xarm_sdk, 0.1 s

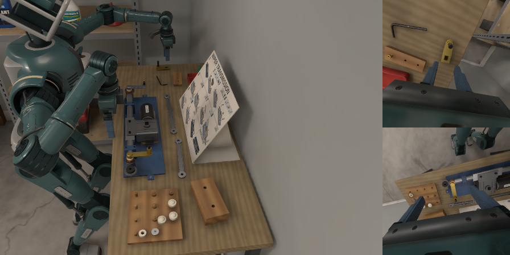R 282 -320 262, 0 0 -100, 0 100 0, 110. L 514 443 77, 0 0 -100, -11 99 0, 39. Base. Camera 395 -1144 928, 13 75 -65, 99 -14 4
right.set_servo_cartesian([281.9, -319.9, 261.9, -179.9, -0.1, 179.9])
right.set_gripper_position(850)
left.set_servo_cartesian([514.1, 443.5, 76.5, -179.9, 0.0, -173.8])
left.set_gripper_position(300)
base.move(0.0, 0.0, 0.0)

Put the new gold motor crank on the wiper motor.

right.set_servo_cartesian([281.9, -319.8, 262.0, -179.9, -0.1, 179.9])
left.set_servo_cartesian([513.8, 441.7, 61.0, -179.9, 0.0, -173.8])
base.move(0.1, -0.1, 0.0)
